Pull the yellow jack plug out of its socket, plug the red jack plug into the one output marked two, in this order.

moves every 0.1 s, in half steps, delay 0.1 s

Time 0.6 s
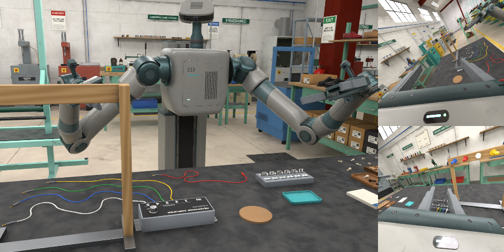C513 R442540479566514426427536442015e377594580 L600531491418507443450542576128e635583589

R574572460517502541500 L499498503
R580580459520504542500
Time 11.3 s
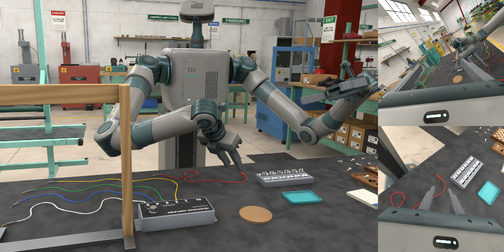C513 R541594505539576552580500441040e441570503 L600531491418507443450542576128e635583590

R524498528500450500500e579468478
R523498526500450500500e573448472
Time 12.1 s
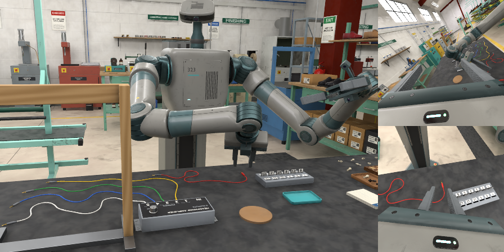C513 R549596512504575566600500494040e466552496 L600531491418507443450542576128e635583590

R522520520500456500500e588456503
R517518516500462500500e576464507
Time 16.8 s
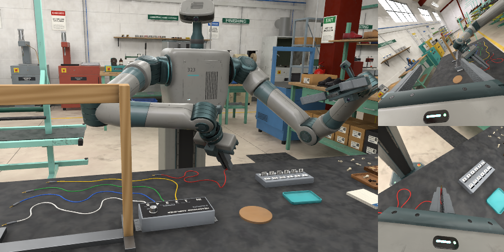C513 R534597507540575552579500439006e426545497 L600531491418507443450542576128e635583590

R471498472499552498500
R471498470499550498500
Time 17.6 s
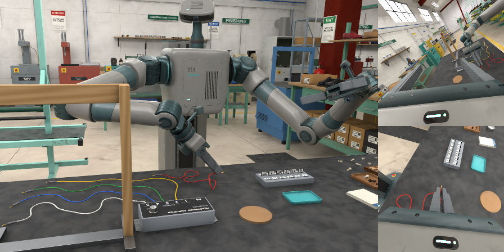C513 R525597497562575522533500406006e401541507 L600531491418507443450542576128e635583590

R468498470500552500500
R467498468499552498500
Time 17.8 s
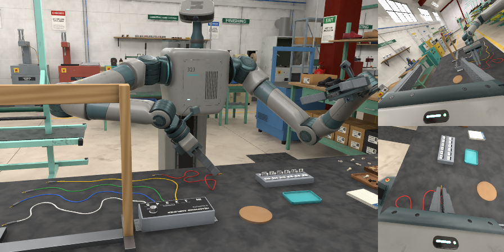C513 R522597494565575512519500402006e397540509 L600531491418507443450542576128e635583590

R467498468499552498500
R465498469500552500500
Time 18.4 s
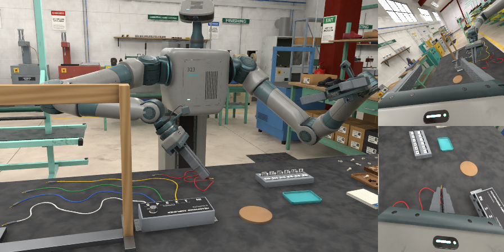C513 R514598487564575486479500402006e389539515 L600531491418507443450542576128e635583590

R462498468500552500500
R461498469500552500500
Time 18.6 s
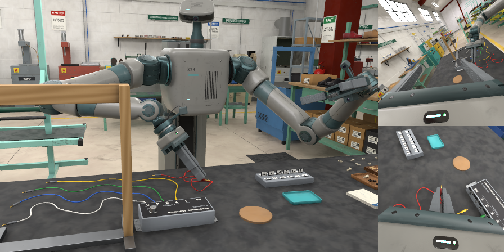C513 R511598483561575475462500407006e387540517 L600531491418507443450542576128e635583590

R460498467500552500500e494508506
R461498469498552501500
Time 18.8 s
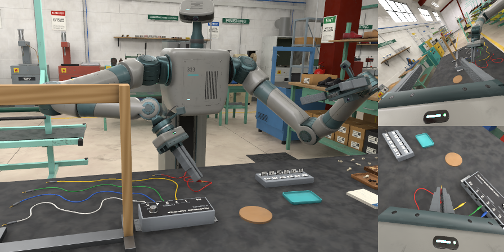C513 R508598481557575467450500414006e386541518 L600531491418507443450542576128e635583590

R459498470498552501500
R459498470498552501500
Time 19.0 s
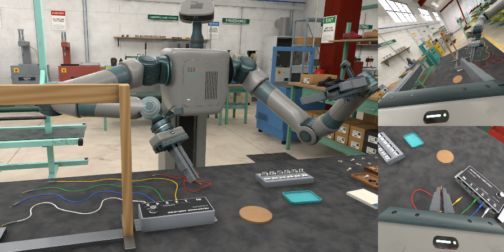C513 R505598479553575461441500420006e386541518 L600531491418507443450542576128e635583589

R459498470499552498500
R457500471500552500500
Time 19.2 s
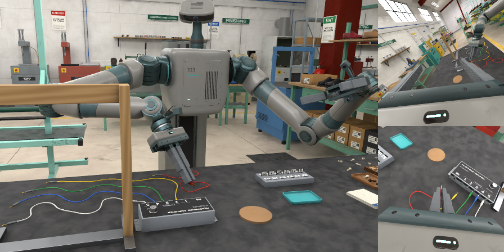C513 R501598476545575452427500431006e386543518 L600531491418507443450542576128e635583589

R456502469500554500500
R456508465498554501500
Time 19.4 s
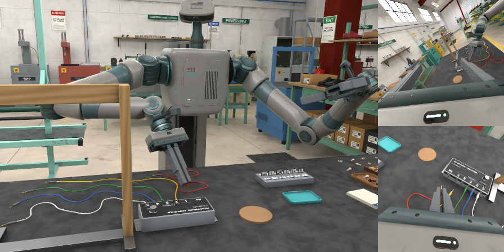C513 R497598473538575446418500443006e388545517 L600531491418507443450542576128e635583589

R458516459498552501500e531520481
R458526452498548501500e530522484
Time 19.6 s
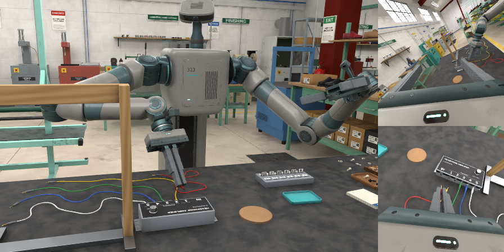C513 R494599470529575441411500455006e390547516 L600531491418507443450542576128e635583589

R462530450498542501500
R475524450500530500500
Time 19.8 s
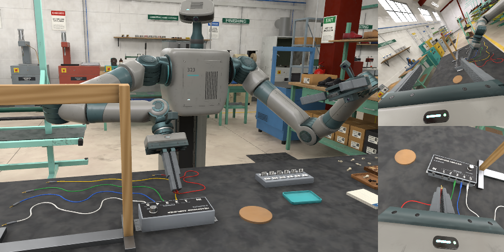C513 R491602466522575438406500467006e392549515 L600531491418507443450542576128e635583589

R488514456500518500500
R498506467
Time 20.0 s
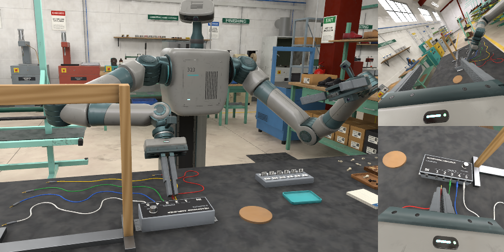C513 R489604462517575437404500473006e393550514 L600531491418507443450542576128e635583590

R503500480
R502498490
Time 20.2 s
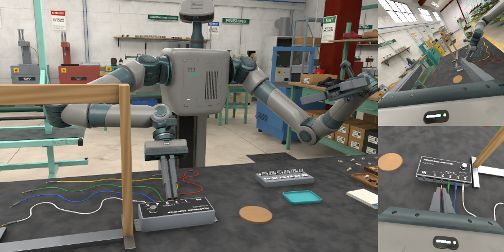C513 R490604459517575436403500474006e394550514 L600531491418507443450542576128e635583590

hold
hold
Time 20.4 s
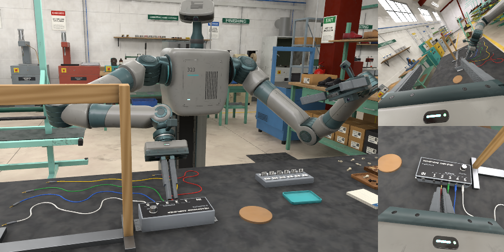C513 R490604459517575436403500474006e394550514 L600531491418507443450542576128e635583590

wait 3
R501498502
hold
R502498504
hold
hold
R503498501
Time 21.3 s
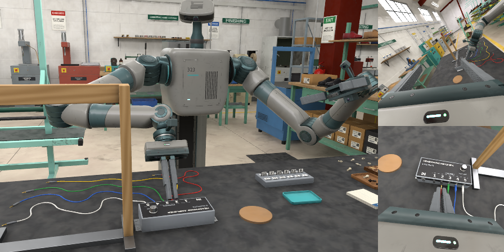C513 R490604459517575436403500474006e395550513 L600531491418507443450542576128e635583590

R504496498
R504496495
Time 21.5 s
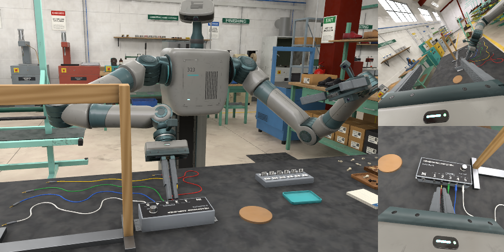C513 R490604459517575436403500474006e395550513 L600531491418507443450542576128e635583590

R505496493
R504498491
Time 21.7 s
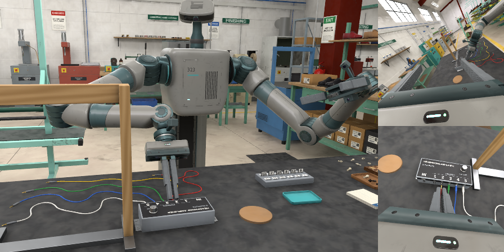C513 R491604458517575436403500474006e395550513 L600531491418507443450542576128e635583590

R503498489
R503498489
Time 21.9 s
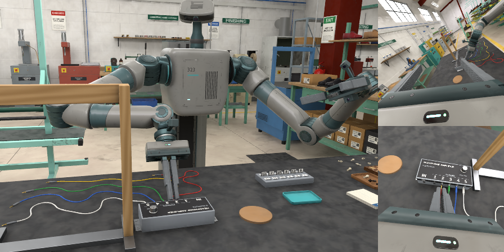C513 R491604457517575436403500474006e396550513 L600531491418507443450542576128e635583590

R502498492
R503498494500500500500
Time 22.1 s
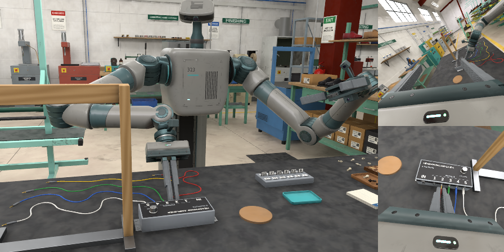C513 R491604456517575437403500474006e396550513 L600531491418507443450542576128e635583590

hold
hold
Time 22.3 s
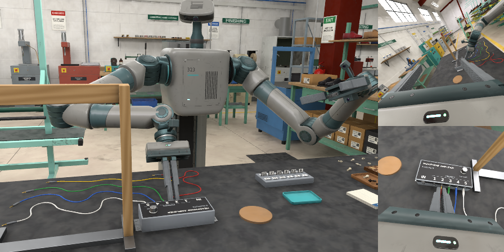C513 R491604456516576437403500475006e396550512 L600531491418507443450542576128e635583590

R501498497500500500500
hold
hold
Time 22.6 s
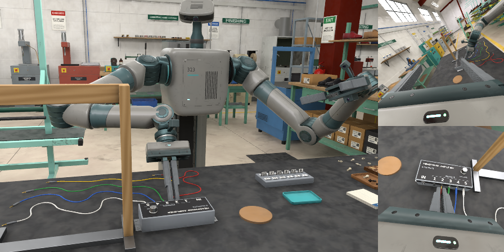C513 R491604456516576437403500475006e396550512 L600531491418507443450542576128e635583590

hold
R502498495
R502498492
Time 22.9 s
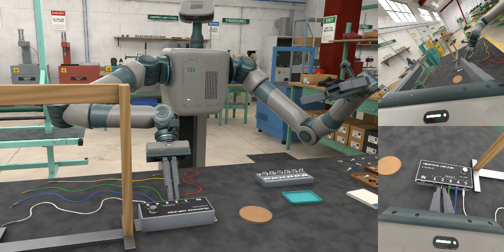C513 R491604456516576437403500475006e396550512 L600531491418507443450542576128e635583590

R504498486
R505498484
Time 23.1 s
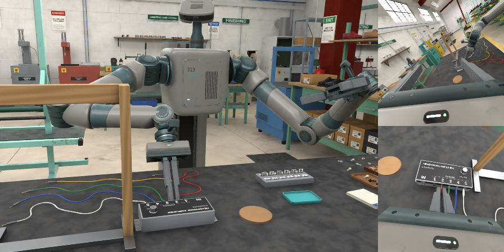C513 R491604455516576437403500474006e397550512 L600531491418507443450542576128e635583590

R505496484
R506496481
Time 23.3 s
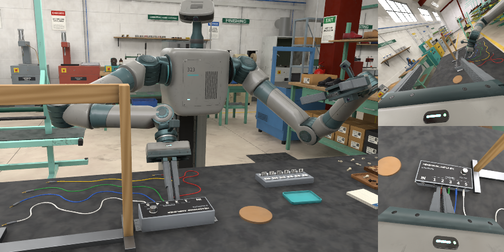C513 R491604455516577438403499475006e397550512 L600530492418507443450542576128e635583589

hold
hold
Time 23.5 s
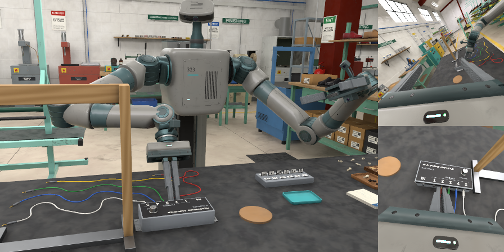C513 R491604455516577438403499475006e398550511 L600530492418507443450542576128e635583589

R503496494
R502496499
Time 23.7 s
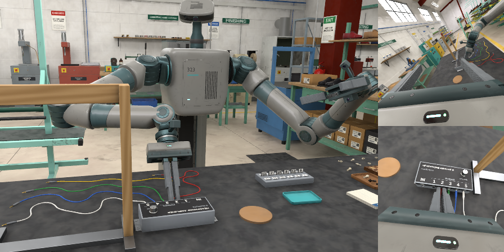C513 R492604454516577438403499475006e398550511 L600531491418507443450542576128e635583589

R501496502
R500496504
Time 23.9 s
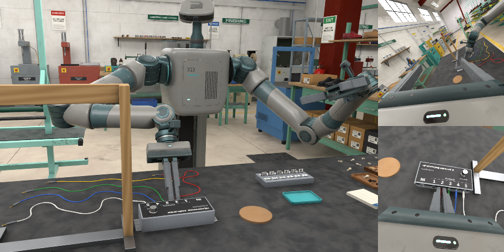C513 R492604454516577438403499475006e397550512 L600531491418507443450542576128e635583589

hold
hold
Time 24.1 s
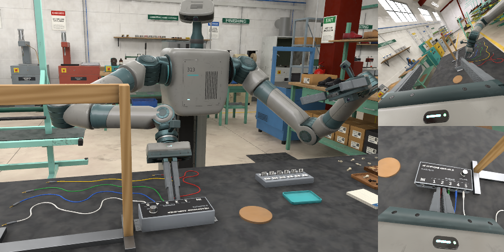C513 R492604454516576437403499475006e397550512 L600531491418507443450542576128e635583589

hold
R500496504499500498510
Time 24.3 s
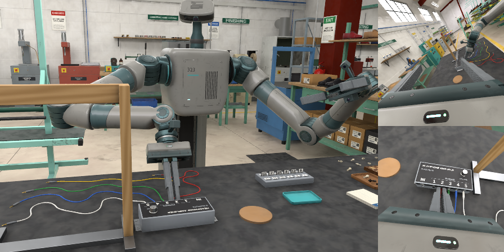C513 R492604454516576437403499475006e397550512 L600531491418507443450542576128e635583590

hold
hold
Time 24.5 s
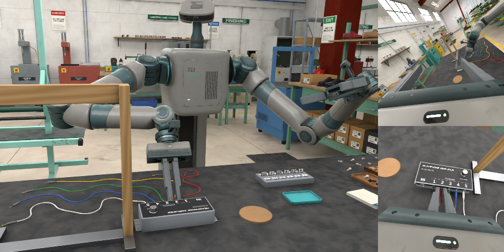C513 R492604454516576437403500475016e397550512 L600531491418507443450542576128e635583590

R499498503500500500500
R498494505
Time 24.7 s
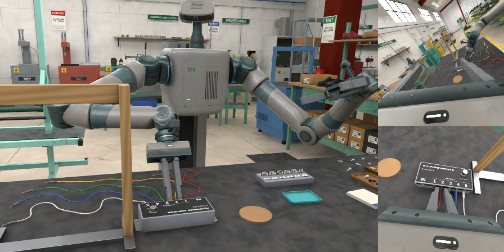C513 R492604454517576437403500475016e397550512 L600531491418507443450542576128e635583590

R498486508
R494468519
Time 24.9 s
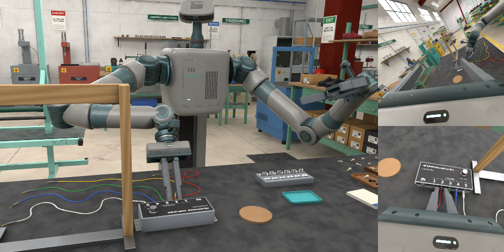C513 R492603455517576437403500474016e397550512 L600531491418507443450542576128e635583590

R492448532e492474498
R487426548e486462499
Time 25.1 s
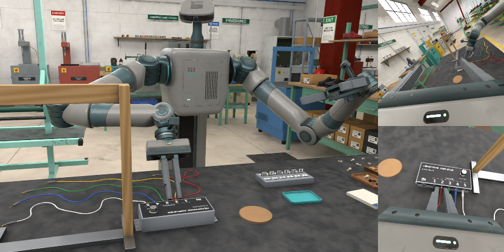C513 R491600456517576437403500475016e396549512 L600531491418507443450542576128e635583590

R485406565
R481400571
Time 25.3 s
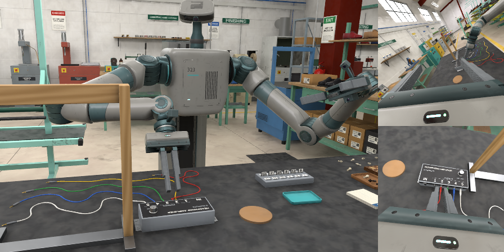C513 R490595459517576437403500475016e395547512 L600531491418507443450542576128e635583590

R480404569
R485420558
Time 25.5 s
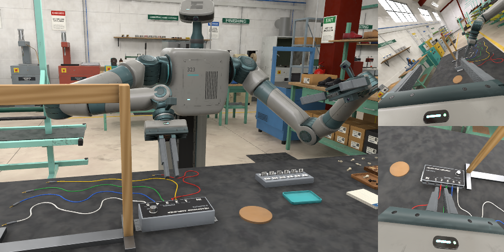C513 R488585467517575437403500474016e393542513 L600531491418507443450542576128e635583590

R489442542
R492464527
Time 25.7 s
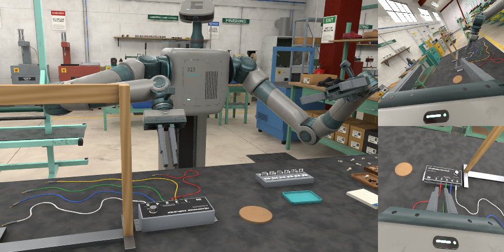C513 R487580470517575437403500474016e392539513 L600531491418507443450542576128e635583590

hold
hold
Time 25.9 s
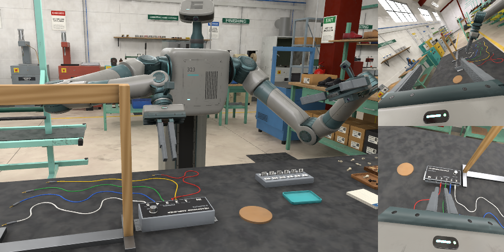C513 R487578472517576437403500475016e392539513 L600531491418507443450542576128e635583590

R500496504
hold
